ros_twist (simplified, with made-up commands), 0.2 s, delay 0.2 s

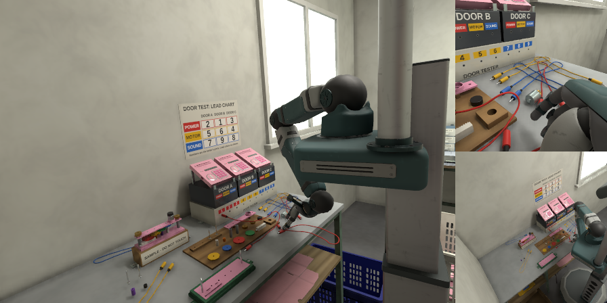R 310 -149 41, 62 11 -77, 23 -97 5, 47, tips 15 4 123, 15 89 124, 6 43 74. Camera -76 733 527, 58 -79 -18, -81 -57 -10

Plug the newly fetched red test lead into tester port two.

twist: {linear: {x: 0.003, y: 0.002, z: -0.001}, angular: {x: 0.00, y: 0.00, z: 0.00}}
gripper: {position: 0.047}
thumb: {thumb_x: 0.000, thumb_y: 0.000, thumb_z: 0.000}
index: {index_x: 0.000, index_y: 0.000, index_z: 0.000}
middle: {middle_x: 0.000, middle_y: 0.000, middle_z: 0.000}
